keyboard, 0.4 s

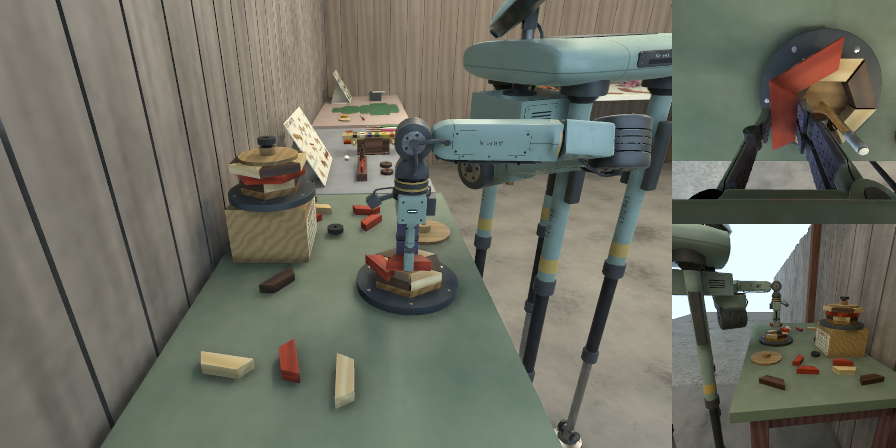R 132 421 742, -1 100 0, 7 0 100, 29. Base. Camera 531, -2 42 91, 100 4 0

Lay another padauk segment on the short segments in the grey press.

> d3 f1 x10
